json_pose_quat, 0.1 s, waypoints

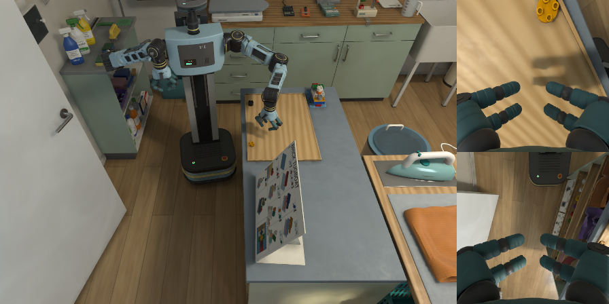R 415 -179 1145, 0 0 -100, 0 100 0, 19, tips 19 -18 109, 19 17 109, -19 17 109, -19 -17 109. L 536 316 916, -2 -1 -100, -74 -67 2, 32, tips 19 24 109, 19 -24 109, -19 -24 109, -19 24 109. Base. Camera 1659 -49 2037, -66 9 -75, 16 99 -3
{"right": {"position": [0.415, -0.179, 1.145], "rotation": [0.001, 0.000, -1.000, 0.000], "gripper": 0.019, "thumb": [0.019, -0.018, 0.109], "index": [0.019, 0.017, 0.109], "middle": [-0.019, 0.017, 0.109], "ring": [-0.019, -0.017, 0.109]}, "left": {"position": [0.536, 0.316, 0.916], "rotation": [0.007, 0.914, -0.405, -0.006], "gripper": 0.032, "thumb": [0.019, 0.024, 0.109], "index": [0.019, -0.024, 0.109], "middle": [-0.019, -0.024, 0.109], "ring": [-0.019, 0.024, 0.109]}, "base": [0.000, 0.000, 0.000]}

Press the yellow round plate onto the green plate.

{"right": {"rotation": [0.001, 0.000, -1.000, -0.001], "gripper": 0.018, "index": [0.019, 0.017, 0.108]}, "left": {"position": [0.585, 0.248, 0.901], "rotation": [0.002, 0.810, -0.586, 0.001], "gripper": 0.033, "thumb": [0.019, 0.025, 0.109], "index": [0.019, -0.024, 0.110]}}
